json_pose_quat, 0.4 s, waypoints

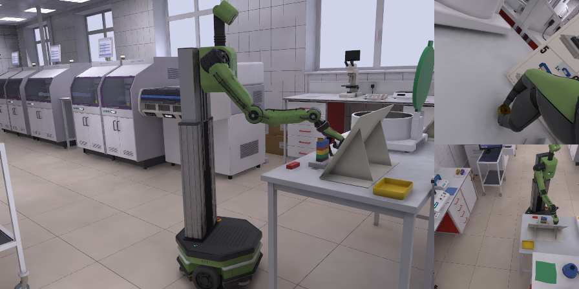R 669 -106 21, 0 0 -100, 99 12 0, 9, tips 15 30 124, 15 63 125, 7 45 63, -11 42 56. Base. Camera 729 -1861 456, -35 91 -22, 94 35 -4
{"arm": {"position": [0.669, -0.106, 0.021], "rotation": [0.002, 0.663, 0.749, 0.001], "gripper": 0.009, "thumb": [0.015, 0.030, 0.124], "index": [0.015, 0.063, 0.125], "middle": [0.007, 0.045, 0.063], "ring": [-0.011, 0.042, 0.056]}, "base": [0.000, 0.000, 0.000]}

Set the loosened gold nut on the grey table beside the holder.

{"arm": {"position": [0.669, -0.107, 0.016], "rotation": [0.001, 0.664, 0.747, 0.001], "gripper": 0.012, "thumb": [0.015, 0.027, 0.124], "index": [0.015, 0.065, 0.126], "ring": [-0.011, 0.041, 0.056]}}
